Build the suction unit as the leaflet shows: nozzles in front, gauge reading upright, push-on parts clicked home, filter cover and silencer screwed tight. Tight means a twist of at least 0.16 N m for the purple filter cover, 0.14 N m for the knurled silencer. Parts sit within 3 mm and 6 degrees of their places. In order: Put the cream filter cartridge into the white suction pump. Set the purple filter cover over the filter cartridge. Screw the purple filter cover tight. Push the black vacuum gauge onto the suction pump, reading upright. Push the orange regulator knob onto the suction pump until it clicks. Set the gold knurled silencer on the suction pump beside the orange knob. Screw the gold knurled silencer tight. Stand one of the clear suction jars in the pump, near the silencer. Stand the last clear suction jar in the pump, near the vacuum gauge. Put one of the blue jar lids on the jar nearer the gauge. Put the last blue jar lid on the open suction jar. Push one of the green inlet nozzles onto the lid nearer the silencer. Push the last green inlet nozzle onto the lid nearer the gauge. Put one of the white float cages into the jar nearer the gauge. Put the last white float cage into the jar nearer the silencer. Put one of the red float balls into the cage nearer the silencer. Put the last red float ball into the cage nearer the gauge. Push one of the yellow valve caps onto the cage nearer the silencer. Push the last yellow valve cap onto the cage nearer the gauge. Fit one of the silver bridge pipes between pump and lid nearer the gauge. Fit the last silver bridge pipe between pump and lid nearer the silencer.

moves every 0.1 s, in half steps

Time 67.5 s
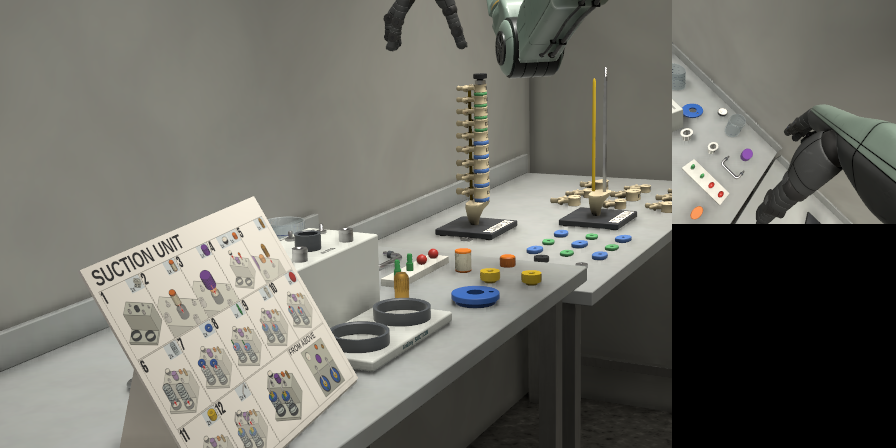C512 R543533793500600500407500536115t519487648i527625649m505626650r484626645e580533723

hold
hold
Ri501500500m501500500r500488501
Ri502500500m502500500r500451492
Ri503500500m502500500r502430465
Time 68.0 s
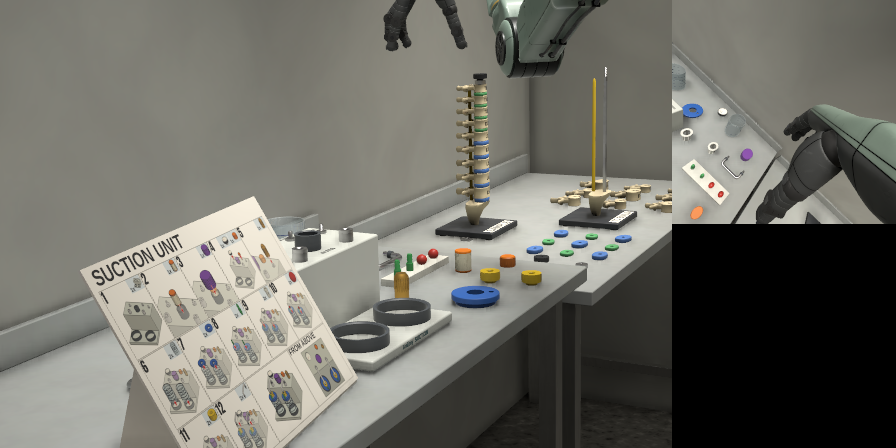C512 R543533793500600500407500536115t519487648i529625649m507626650r483590643e580533723

Rm502500500r503442438
Rr503474446
Rr501495471
Rr500500491
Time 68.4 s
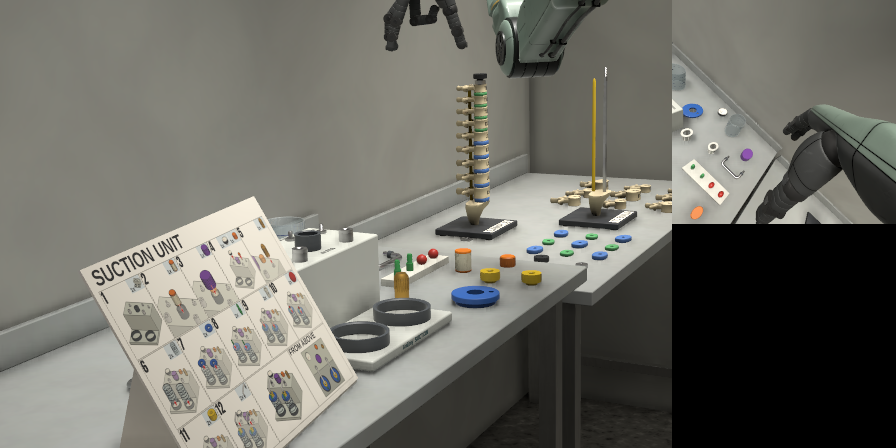C512 R543533793500600500407500536115t519487647i530625649m508626650r486548581e581533723

Ri500499500
R505510493t500504501i500494501m500496500
R511524485t500507501i500491501m500493500
R516550476t500510501i500489500m500490500
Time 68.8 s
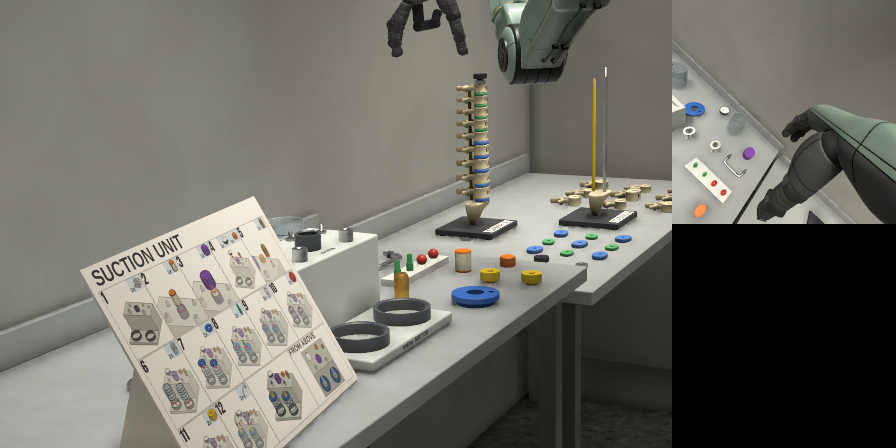C512 R545537791500600500407500536107t520493649i530617650m508620650r486549580e581535722

R521576469500502500500t500510500i500490500m500490500
R522594468t500510500i500490500m500489500
R522600468t500510500i500490500m500489500
R522602468500502500500t500510500i500489500m500489500
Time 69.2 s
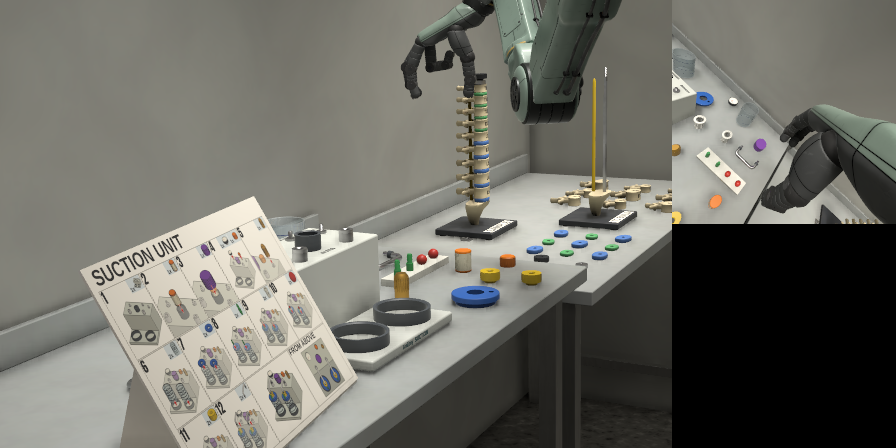C512 R549555784500600500407500537084t520504649i530605650m508608650r486549580e585551711

R522602471t500511500i500489500m500489500
R521604472t500511500i500489500m500489500
R518604474499502498500t500510500i500489500m500489500
R516606479t500510500i500495500m500490500
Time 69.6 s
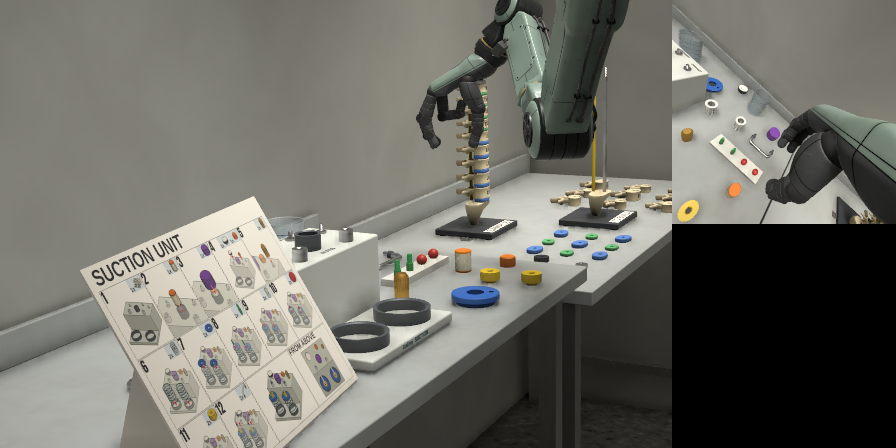C512 R554581778500600500408500538053t520519649i530589650m508592650r486549580e587564697

R513606481500502500500t500508500i500496500m500495500
R511608485t500503500m500496500
R508608488t500503500
R505606490500502500500t500508499i500495499m500495499r500500499
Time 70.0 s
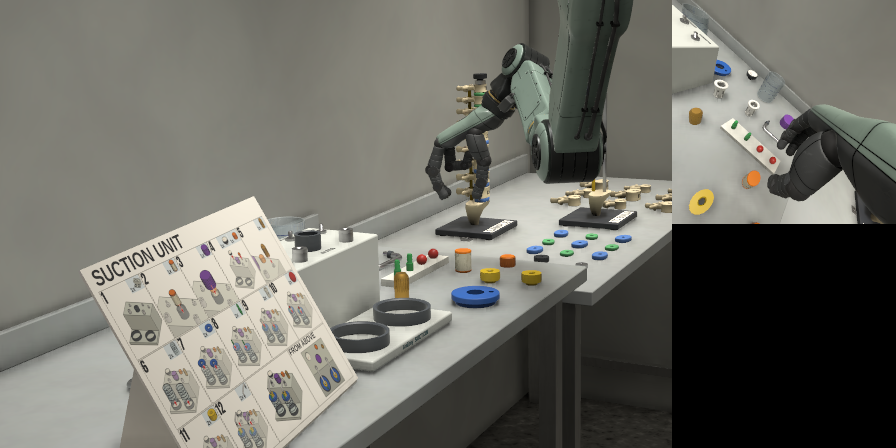C512 R556602775500600499408500539044t520524649i530587650m508587650r486549580e589571686

R505604493t500501500i501500500m501500500r500500501
R505588496t500499500m500501500r500500501
R503566497503502500500i500502500
R502538499
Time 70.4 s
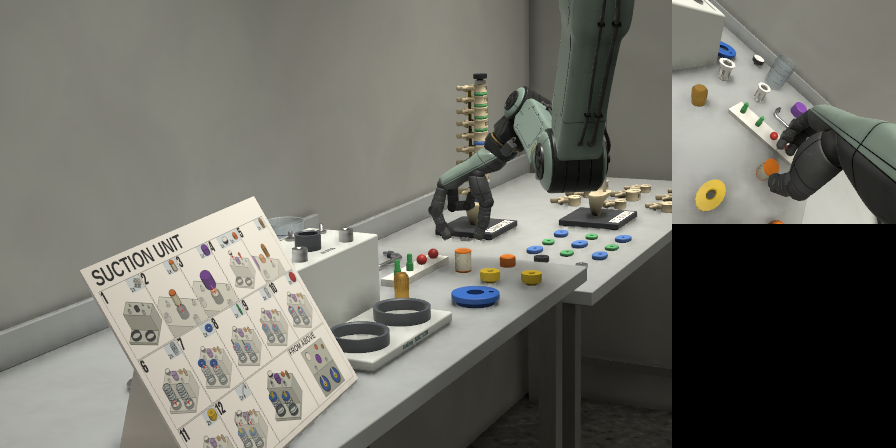C512 R557623774500600500409500540042t520526649i531586650m508587650r486549580e589574681

hold
hold
hold
R498502501
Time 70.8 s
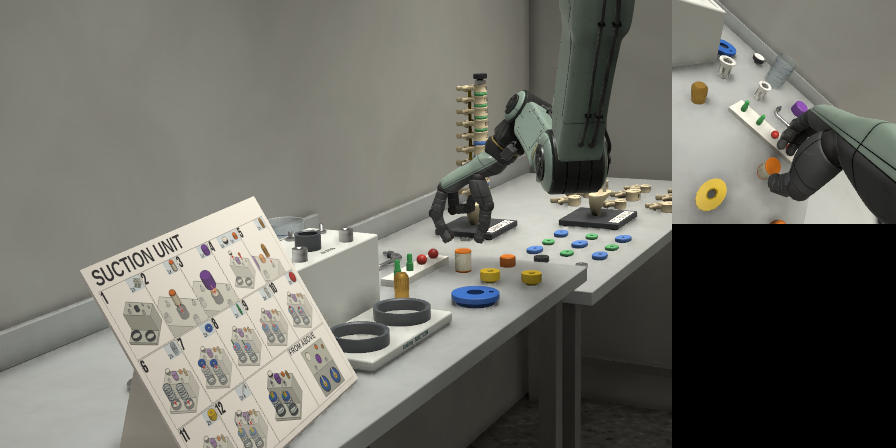C512 R557624774500600500409500540042t520525649i530586650m508587650r486549580e589575681

R498512501
R499520498
R499526498
R500528500499500498500
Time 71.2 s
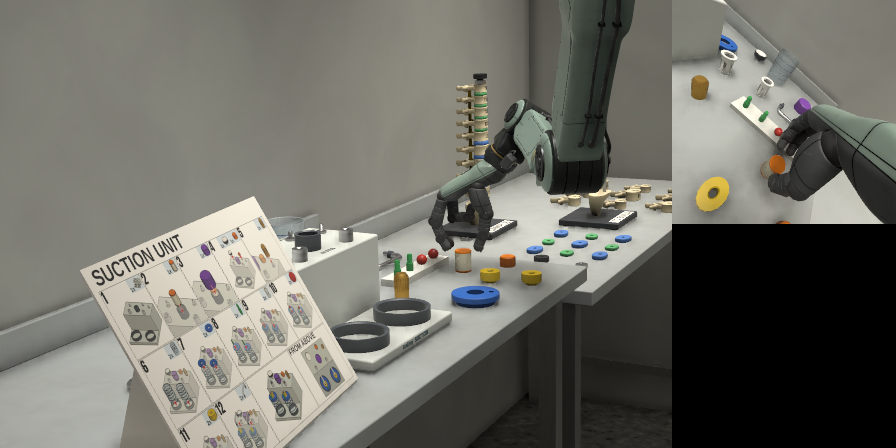C512 R557629774500600500409500540042t520525649i530586650m508587650r486549580e589575680

R500522500
R500514500
R500508500
hold
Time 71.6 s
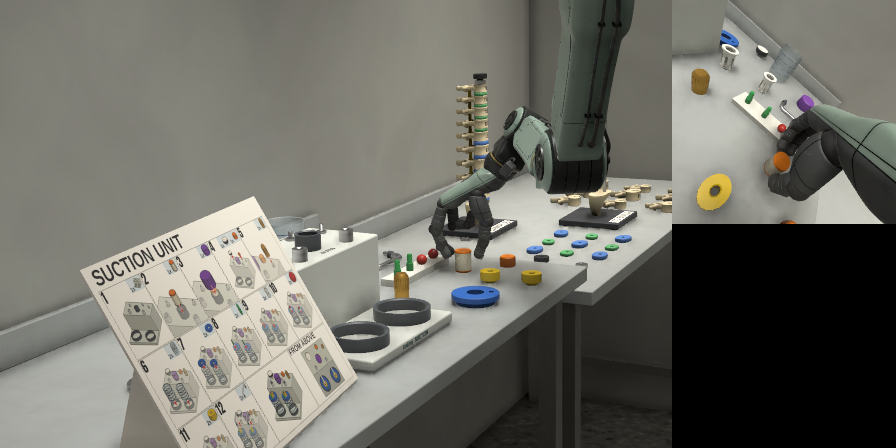C512 R557631774500600499409501540042t520525649i530586650m508587650r486549580e589574681

hold
Rt500502500i500499500m500499500
Rt500505500i500496500m500495500
Rt500505500
Rt500505500i500496500m500495500
Rt500504500i500496500m500495500
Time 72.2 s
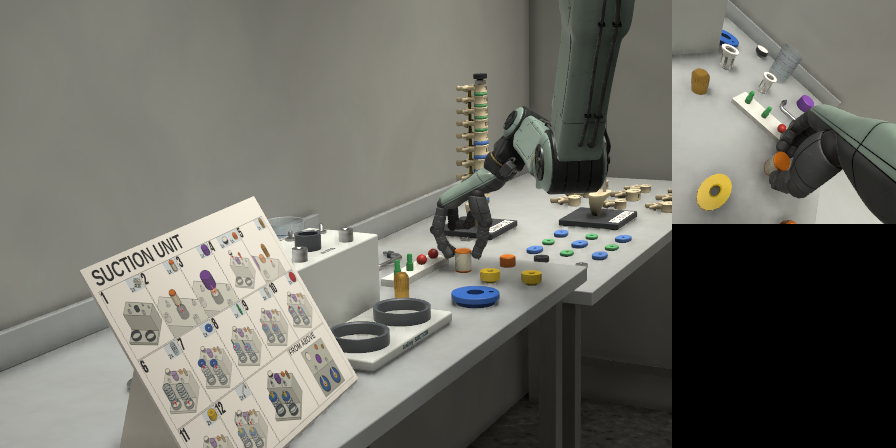C512 R557631774500600500409501540032t520531649i530582650m508582650r486549580e589574681

Rt500504500i500496500m500495500
Rt500504500i500496500m500495500
Rt500501500i500496500m500495500
Ri500501500m500499500
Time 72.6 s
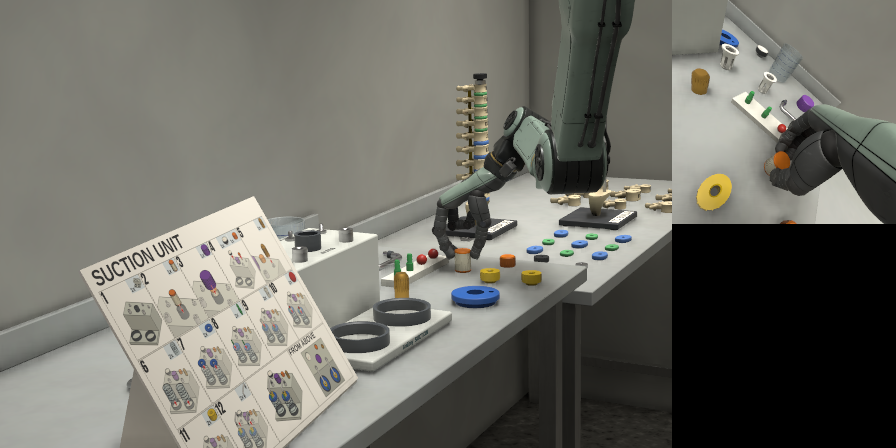C512 R557631774500600499409501540025t520533649i531578650m508577650r486549580e589574681

Rt500505499i500499500m500499499r500500498
R500496500t500509497i500498499m500498498r500500496
R500478500t500508498
R497456497t500507499i499496499m500496499r500500496
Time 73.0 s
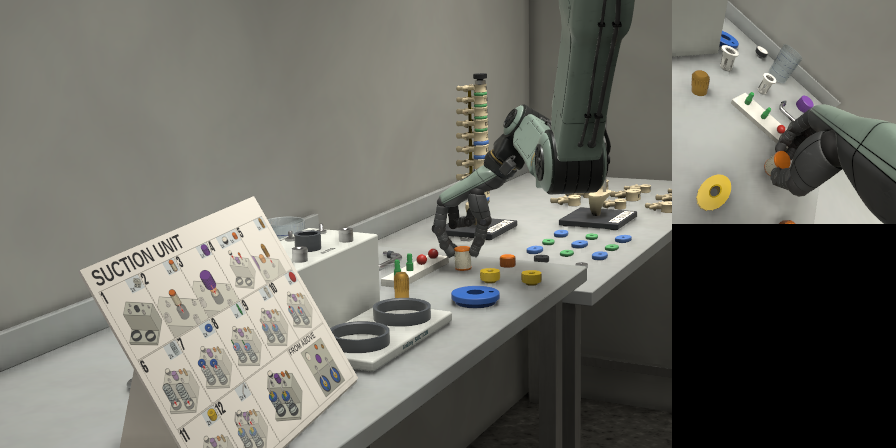C512 R557629774500600499409501540024t520535648i531578650m508577649r486549577e589575681

R491428489m500495499r500500497
R482410479500502500500r500500497
R467408462t501507498r500501497
R454418447
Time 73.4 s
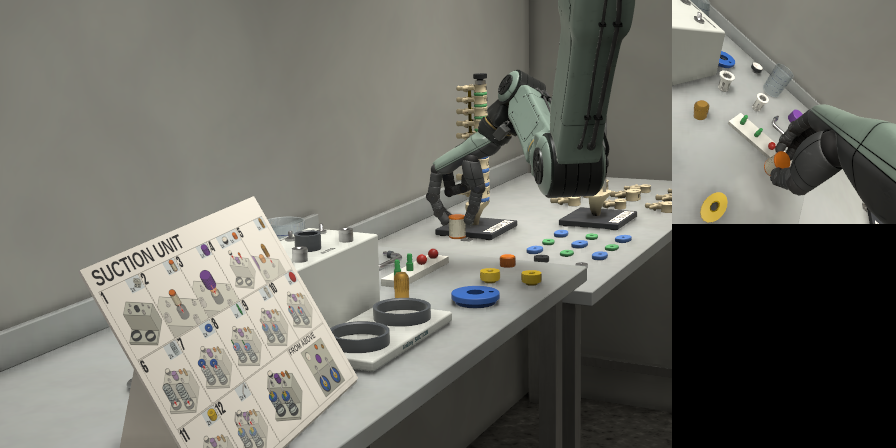C512 R553612769501600500409500541024t520534649i530578650m508576650r486549573e588576678

R444432435r500501497
R436446426497502500500
R432456421r500501497
R431466419
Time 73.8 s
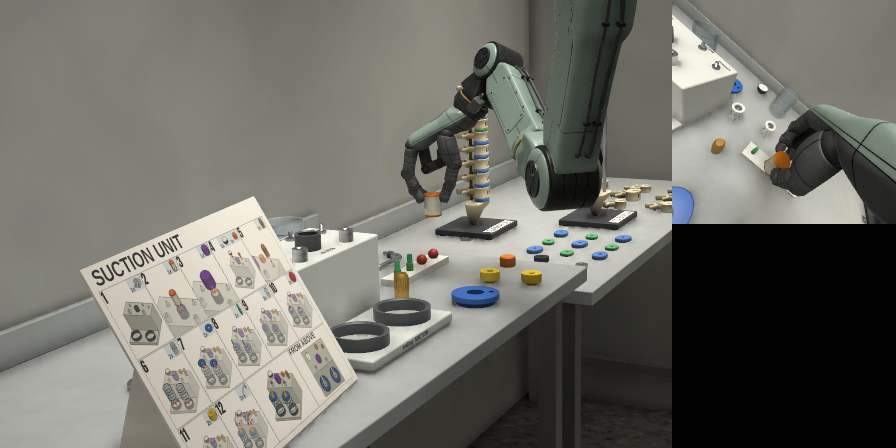C512 R541600756501600500409501542024t520535648i530578650m508576650r486550570e584579670

R430472418498502501500
R428476416r500501499
R428478416
R428478416
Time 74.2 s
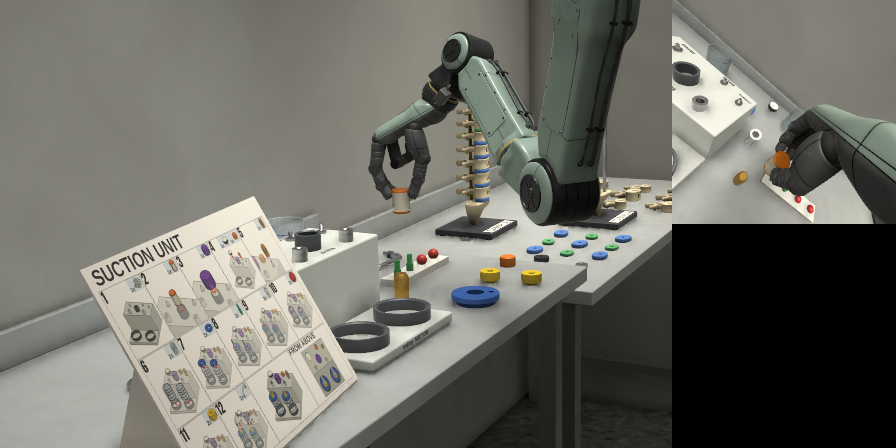C512 R524593735501600500410501543024t520535648i530578650m508576650r486551568e580582660

R430478418498502501500
R430478418
R431478417
R430478418
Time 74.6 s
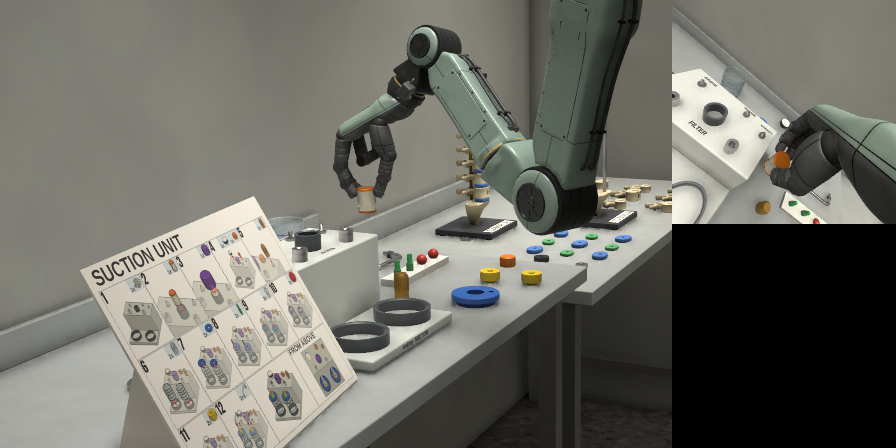C512 R508588716501600500410501544024t520535648i530578650m508576650r486552568e577583653

R430480418498502501500
R430484418
R430490418
R435496424
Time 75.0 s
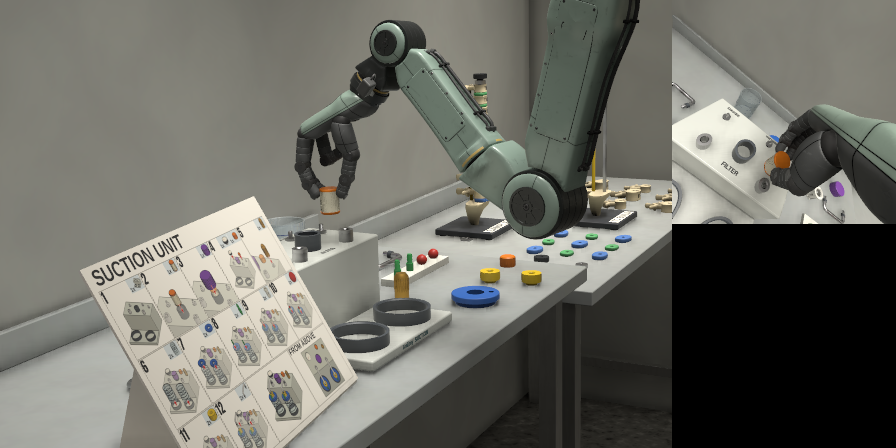C512 R495585700501600500411501545024t520535648i530578650m508576650r486552568e572583648

R451508442498502501500
R469516464
R487514485
hold
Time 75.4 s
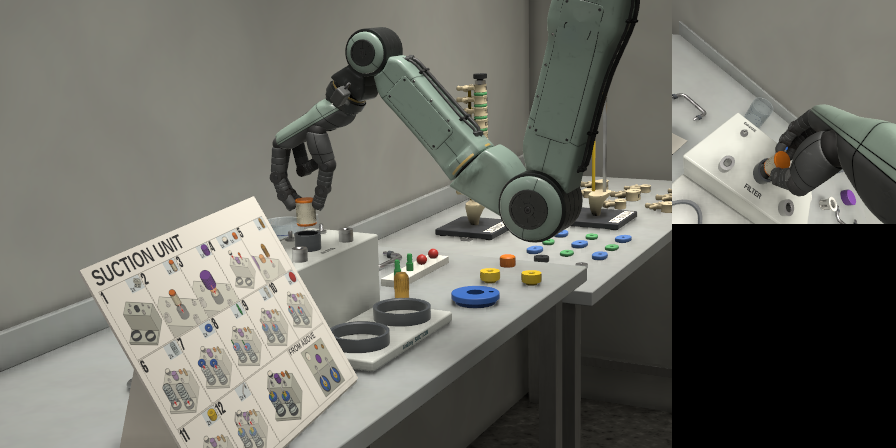C512 R485587689501600500411501546024t520535648i530578650m508576650r486552568e571583645

hold
hold
R502506499501500502500
R503510497505500503500
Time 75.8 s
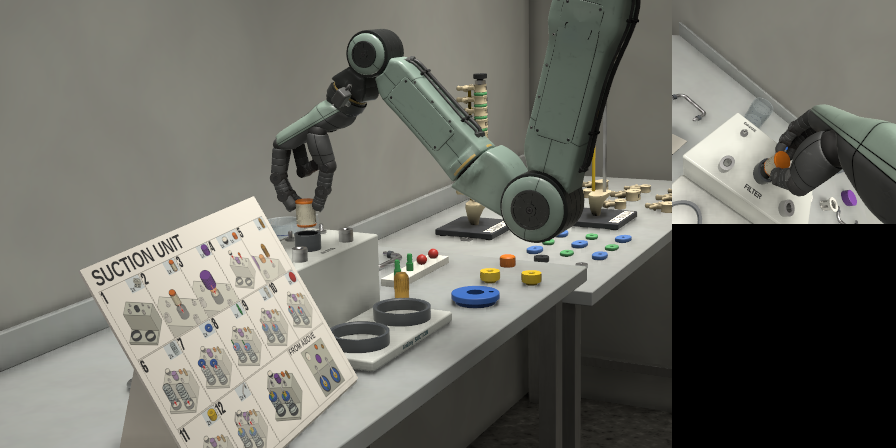C512 R485587689500600500411500546024t520535648i530578650m508576650r486552568e572583645

R503512497
R502510499
R500510500
R498510501
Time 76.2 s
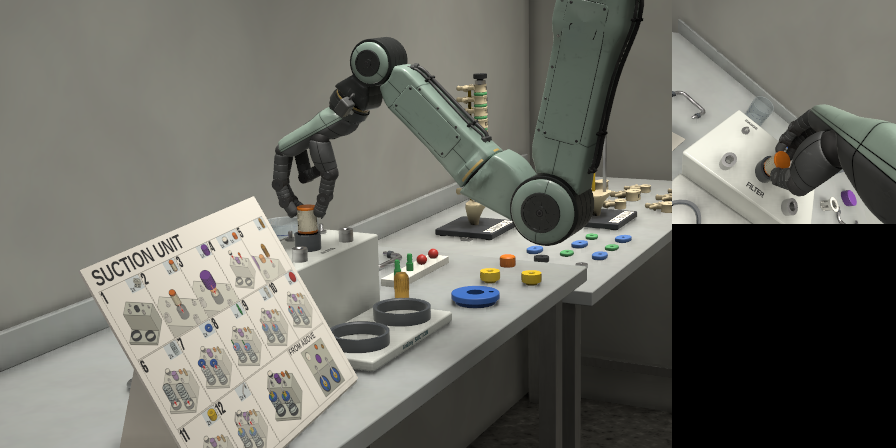C512 R485590689499600502411498546024t520535648i530578650m508576650r486552568e575584643

R500516500
R502522499
R502524499
R500522500
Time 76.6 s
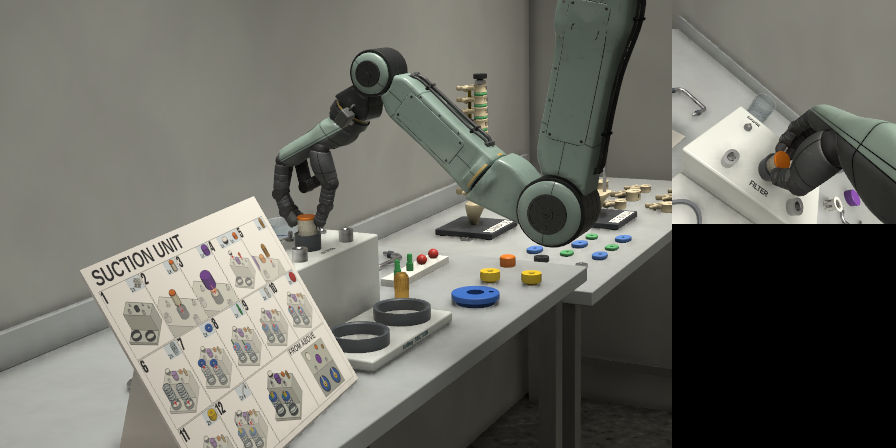C512 R485593689499600502411498546024t520535648i530578650m508576650r486552568e577585642

R500516500
R500508500
hold
R500502500t499507499
